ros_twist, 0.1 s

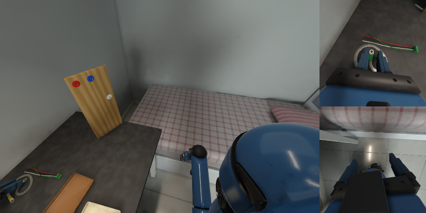R 352 -393 703, 28 -15 -95, -50 -87 -1, 94. L 638 488 795, 62 -44 -65, -58 -82 0, 26. Camera 104 -40 1499, 66 -36 -66, -48 -88 0

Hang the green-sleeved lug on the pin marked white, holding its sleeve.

right_twist: {linear: {x: 0.000, y: 0.000, z: 0.000}, angular: {x: 0.00, y: 0.00, z: 0.00}}
right_gripper: {position: 0.094}
left_twist: {linear: {x: 0.004, y: 0.000, z: -0.058}, angular: {x: -0.02, y: 0.01, z: -0.02}}
left_gripper: {position: 0.026}
